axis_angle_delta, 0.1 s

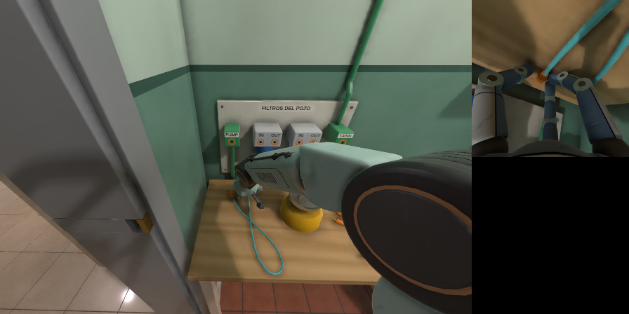R 583 195 16, 47 5 -88, -7 100 2, 19, tips 0 -36 147, 5 2 144, -10 5 147. Base. Camera 111 213 523, 82 3 -57, 4 -100 0

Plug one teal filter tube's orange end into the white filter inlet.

position: 0.0 0.0 -0.1; rotation: 0.96 0.27 -0.07 0.2; gripper: 2.7; thumb: 0.0 -1.3 0.3; index: 0.0 0.0 0.0; middle: 0.1 0.0 0.0
base: 0.0 0.0 0.0
